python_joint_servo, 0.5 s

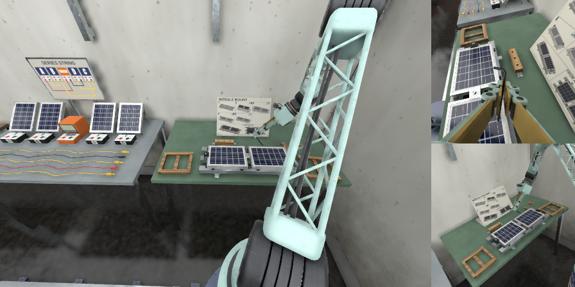R joints 66 47 98 45 61 55, 519 -581 986, 47 47 -75, 51 -83 -20, 5. Torso joints 166. Base. Camera 45 156 1605, 59 -49 -64, -64 -77 0
arm.servo_j([1.150, 0.824, 1.716, 0.784, 1.066, 0.960])
arm.gripper.move(0.005)
torso.move(0.166)
base.move(0.000, 0.000, 0.000)

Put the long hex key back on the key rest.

arm.servo_j([1.222, 0.783, 1.787, 0.883, 0.841, 1.626])
arm.gripper.move(0.000)
